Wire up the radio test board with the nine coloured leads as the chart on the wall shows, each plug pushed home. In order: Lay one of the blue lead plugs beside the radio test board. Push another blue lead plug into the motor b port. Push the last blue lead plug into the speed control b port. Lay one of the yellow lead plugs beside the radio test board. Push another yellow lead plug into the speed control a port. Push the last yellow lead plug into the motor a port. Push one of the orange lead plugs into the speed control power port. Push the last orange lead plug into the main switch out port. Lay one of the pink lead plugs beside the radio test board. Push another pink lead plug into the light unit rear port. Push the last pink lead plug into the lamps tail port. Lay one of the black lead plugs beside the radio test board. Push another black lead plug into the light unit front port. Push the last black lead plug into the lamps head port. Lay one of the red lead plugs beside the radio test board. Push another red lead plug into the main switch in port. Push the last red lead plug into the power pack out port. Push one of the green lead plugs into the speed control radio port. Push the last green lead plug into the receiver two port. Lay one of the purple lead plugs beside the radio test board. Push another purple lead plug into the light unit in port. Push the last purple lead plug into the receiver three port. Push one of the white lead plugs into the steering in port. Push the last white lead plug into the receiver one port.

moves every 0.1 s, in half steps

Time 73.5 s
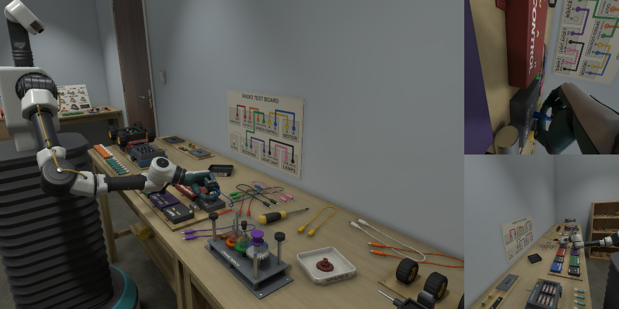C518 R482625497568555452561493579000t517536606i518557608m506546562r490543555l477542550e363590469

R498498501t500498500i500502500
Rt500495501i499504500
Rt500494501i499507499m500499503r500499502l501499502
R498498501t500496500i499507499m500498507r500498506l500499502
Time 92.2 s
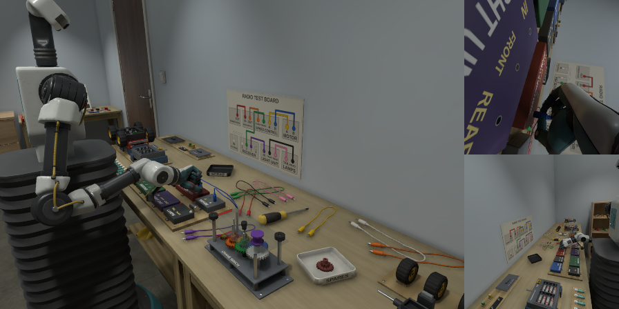C518 R468625520582556514488493599000t516536606i518556608m507545563r490543555l478542551e369604446

R497506499
R496502502
R496496502
R496492502
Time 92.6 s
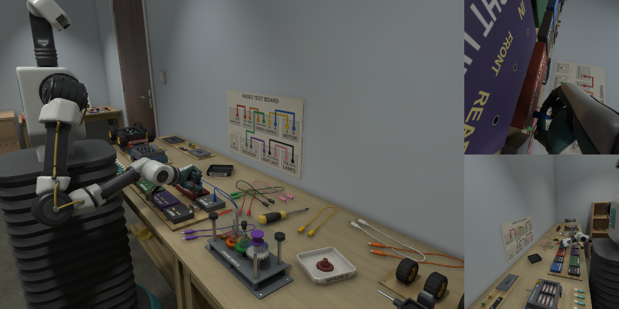C518 R468625520581557514488493599000t517536606i518556608m507545563r490543555l478542551e369604446

R496492502
R496494502
R496498502
R496504502
hold
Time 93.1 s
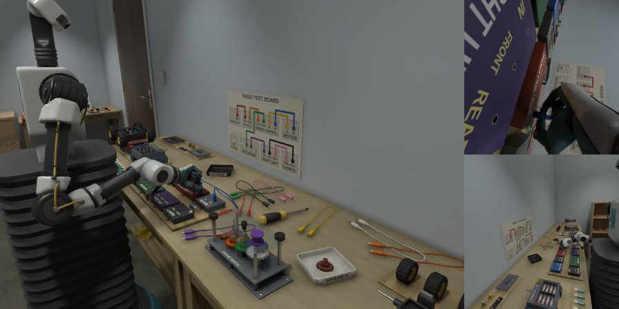C518 R468625520581556514488493599000t517536606i518556608m507545563r490543555l478542551e369604446

hold
R496502502t504519488i504482488
R496500502t501507497i501493497
Rt500499500i500501500
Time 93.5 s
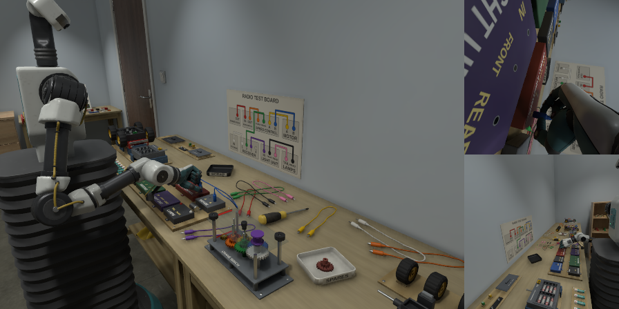C518 R468625520581557514488493599001t517535606i518557609m507545563r490543555l478542551e368604446

Rt500497500i500502499
Rt501495501i500504499
Rt501494501i499506499m500499505r500498504l501498503
Rt500497500m500498507r500499504l501497505
